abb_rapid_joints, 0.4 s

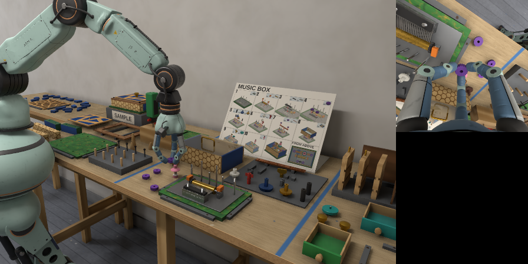R joints 67 48 80 5 51 -158, 230 -550 95, 1 1 -100, 4 100 1, 19, tips 0 -19 146, 14 9 146, -15 7 146. Torso joints 322. Base. Camera -428 -1160 466, 76 58 -30, 61 -79 1
MoveAbsJ [67.2,47.7,80.1,5.2,51.1,-158.2], vmax, fine, tool0;
g_MoveTo 19.1;
Set_thumb [0.0,-18.9,145.5];
Set_index [14.2,9.0,146.1];
Set_middle [-15.5,6.9,145.9];
Set_torso [321.9];
Set_base [0.0,0.0,0.0];

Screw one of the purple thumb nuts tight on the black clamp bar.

MoveAbsJ [72.3,58.4,58.9,4.5,61.6,-163.2], vmax, fine, tool0;
g_MoveTo 4.6;
Set_thumb [0.0,-6.3,139.3];
Set_index [1.2,-1.0,138.1];
Set_middle [-0.4,-1.1,137.9];
Set_base [0.0,-0.2,0.0];
